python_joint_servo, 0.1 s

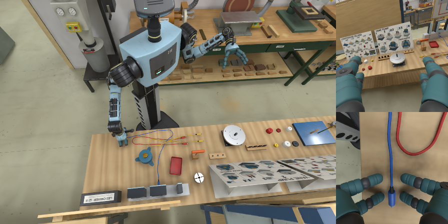R joints -49 -10 39 122 25 -78 -8, 102 -392 -7, 2 2 -100, 85 -53 0, 26, tips 19 -21 109, 19 21 109, -19 21 109, -19 -21 109. L joints -12 18 62 123 -82 97 -153, 360 400 362, 75 -59 -31, -66 -72 -22, 112, tips 19 66 131, 19 -66 131, -19 -66 131, -19 66 131. Torso joints 873. Base. Camera 589 -459 1051, -35 37 -86, 71 70 1
right.servo_j([-0.848, -0.178, 0.677, 2.127, 0.428, -1.358, -0.135])
right.gripper.move(0.026)
right.move_thumb(0.019, -0.021, 0.109)
right.move_index(0.019, 0.021, 0.109)
right.move_middle(-0.019, 0.021, 0.109)
right.move_ring(-0.019, -0.021, 0.109)
left.servo_j([-0.216, 0.320, 1.090, 2.148, -1.439, 1.686, -2.666])
left.gripper.move(0.112)
left.move_thumb(0.019, 0.066, 0.131)
left.move_index(0.019, -0.066, 0.131)
left.move_middle(-0.019, -0.066, 0.131)
left.move_ring(-0.019, 0.066, 0.131)
torso.move(0.873)
base.move(0.000, 0.000, 0.000)

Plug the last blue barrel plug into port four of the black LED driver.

right.servo_j([-0.846, -0.178, 0.676, 2.120, 0.424, -1.353, -0.134])
right.move_thumb(0.019, -0.022, 0.109)
left.servo_j([-0.216, 0.320, 1.089, 2.149, -1.439, 1.686, -2.665])
